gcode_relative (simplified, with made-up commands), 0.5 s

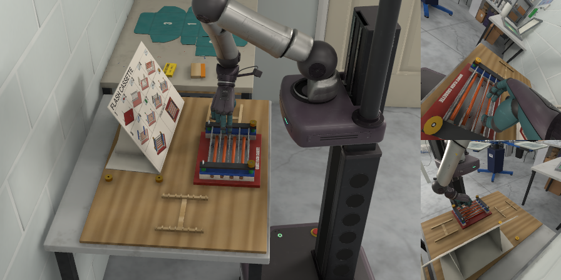R 302 -142 124, 0 0 -100, 25 97 0, 37, tips 15 20 125, 24 73 125, 6 73 125, -10 40 66, -22 39 60. Base. Camera 482 1424 1345, -6 -77 -63, -100 9 -1

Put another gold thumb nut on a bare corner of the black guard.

G91 G1 X107.4 Y56.1 Z-17.1 A-0.5 B-0.2 C-4.3 S37.1
